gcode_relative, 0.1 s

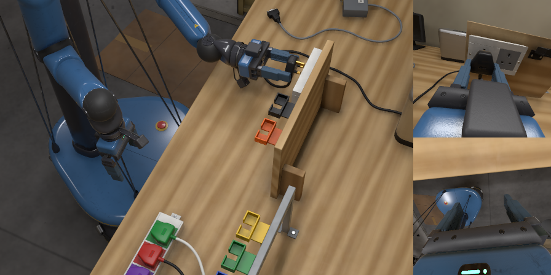R 305 -336 886, 11 3 -99, 9 -100 -2, 94. L 596 20 989, 99 0 11, 0 -100 0, 49. Base. Camera 903 -990 2241, -27 49 -83, 90 43 -4

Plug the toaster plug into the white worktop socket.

T2 G91 G1 X2.8 Y0.6 Z0.3 A0.0 B0.0 C0.0 S39.3
